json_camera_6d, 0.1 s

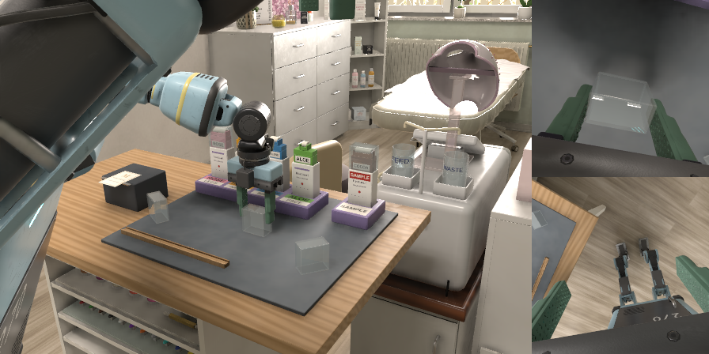R 57 -171 501, 4 93 37, 17 36 -92, 110. L -20 80 1111, 3 93 37, 83 18 -53, 58. Base. Camera 534, -4 -93 -37
{"right": {"position": [0.057, -0.171, 0.501], "rotation": [0.985, -0.095, 0.141, 0.166, 0.359, -0.918], "gripper": 0.110}, "left": {"position": [-0.020, 0.080, 1.111], "rotation": [0.559, -0.325, 0.763, 0.829, 0.183, -0.529], "gripper": 0.058}, "base": [0.000, 0.000, 0.000]}

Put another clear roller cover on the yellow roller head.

{"right": {"position": [0.056, -0.171, 0.501], "rotation": [0.985, -0.095, 0.141, 0.166, 0.359, -0.918], "gripper": 0.110}, "left": {"position": [-0.021, 0.062, 1.105], "rotation": [0.559, -0.326, 0.763, 0.829, 0.183, -0.529], "gripper": 0.056}, "base": [0.000, 0.000, 0.000]}
